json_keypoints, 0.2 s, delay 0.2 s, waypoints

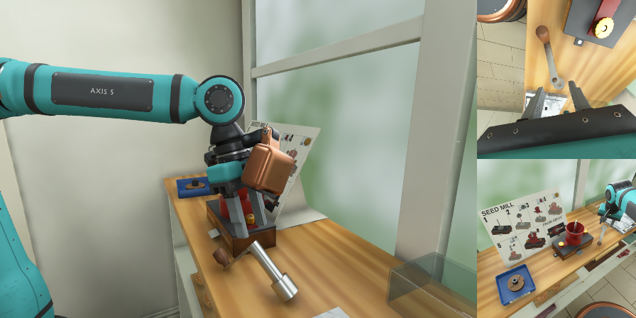R 500 -239 119, 13 -24 -96, 88 48 0, 46. Camera 328 -615 334, 36 91 -22, 93 -38 -3
{"arm": {"points": [484.3, -210.7, 234.7, 470.7, -255.3, 119.3, 529.0, -223.5, 119.2]}}

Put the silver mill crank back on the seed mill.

{"arm": {"points": [483.2, -214.6, 222.4, 471.6, -260.7, 107.3, 528.8, -227.1, 107.2]}}
